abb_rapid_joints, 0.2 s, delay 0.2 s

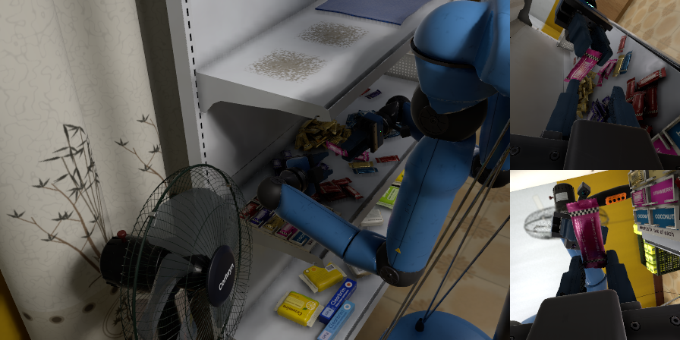R joints 21 -9 111 82 -101 10, 401 -107 871, 20 97 -17, -4 -16 -99, 27. L joints -4 1 101 78 -91 -144, 429 -29 867, -5 -98 -20, -40 20 -89, 36. Torso joints 581. Base. Camera -126 999 1669, 49 -65 -57, -82 -57 -5
T_ROB_R: MoveAbsJ [21.2,-9.3,110.9,82.4,-101.2,10.5], vmax, fine, tool0;
T_ROB_R: g_MoveTo 26.8;
T_ROB_L: MoveAbsJ [-4.3,0.8,101.2,78.2,-90.9,-143.6], vmax, fine, tool0;
T_ROB_L: g_MoveTo 36.4;
Set_torso [581.1];
Set_base [0.0,0.0,0.0];

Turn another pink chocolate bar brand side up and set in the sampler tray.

T_ROB_R: MoveAbsJ [16.4,-9.7,106.9,90.9,-99.0,21.8], vmax, fine, tool0;
T_ROB_R: g_MoveTo 17.0;
T_ROB_L: MoveAbsJ [-4.3,3.0,92.1,89.9,-92.5,-159.6], vmax, fine, tool0;
Set_base [0.0,0.1,0.0];
